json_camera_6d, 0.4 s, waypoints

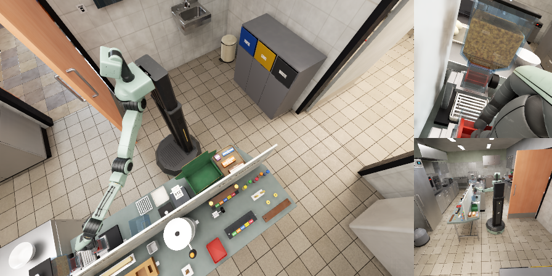R -680 654 1003, 8 65 75, -95 28 -14, 0, tips 20 46 148, 23 65 150, 8 54 76, -13 52 67. Base. Camera 1353, -4 -42 -91
{"arm": {"position": [-0.680, 0.654, 1.003], "rotation": [0.306, 0.703, -0.642, -0.948, 0.283, -0.143], "gripper": 0.000, "thumb": [0.020, 0.046, 0.148], "index": [0.023, 0.065, 0.150], "middle": [0.008, 0.054, 0.076], "ring": [-0.013, 0.052, 0.067]}, "base": [0.000, 0.000, 0.000]}

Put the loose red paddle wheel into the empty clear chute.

{"arm": {"position": [-0.680, 0.651, 1.001], "rotation": [0.294, 0.707, -0.643, -0.953, 0.271, -0.138], "gripper": 0.000, "thumb": [0.020, 0.043, 0.148], "index": [0.023, 0.065, 0.149], "middle": [0.008, 0.055, 0.076], "ring": [-0.013, 0.052, 0.067]}, "base": [0.000, 0.000, -0.001]}
